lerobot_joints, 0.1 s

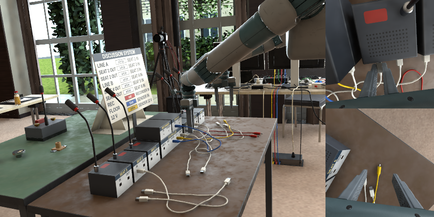R joints 39 67 -61 97 69 -73 93, 501 -503 92, 0 0 -100, -91 -42 0, 68. L joints 56 -17 -79 43 53 -80 59, 596 -183 42, -1 1 -100, -1 -100 -1, 14. Torso joints 886. Base. Camera 46 1338 516, 41 -89 -21, -91 -40 -8
{"right_j1.pos": 38.8, "right_j2.pos": 67.3, "right_j3.pos": -61.3, "right_j4.pos": 97.1, "right_j5.pos": 69.1, "right_j6.pos": -73.0, "right_j7.pos": 93.0, "right_grip.pos": 53, "left_j1.pos": 56.1, "left_j2.pos": -16.6, "left_j3.pos": -78.9, "left_j4.pos": 42.5, "left_j5.pos": 53.2, "left_j6.pos": -80.1, "left_j7.pos": 58.6, "left_grip.pos": 11, "t1.pos": 886.2, "forward.pos": 0.0, "left.pos": 0.0, "turn_left.pos": 0.0}

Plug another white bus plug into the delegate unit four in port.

{"right_j1.pos": 38.9, "right_j2.pos": 67.0, "right_j3.pos": -61.3, "right_j4.pos": 96.5, "right_j5.pos": 69.2, "right_j6.pos": -73.1, "right_j7.pos": 92.7, "right_grip.pos": 53, "left_j1.pos": 56.8, "left_j2.pos": -17.8, "left_j3.pos": -78.5, "left_j4.pos": 38.8, "left_j5.pos": 53.1, "left_j6.pos": -78.4, "left_j7.pos": 56.7, "left_grip.pos": 0, "t1.pos": 886.2, "forward.pos": -0.3, "left.pos": 0.1, "turn_left.pos": 0.0}
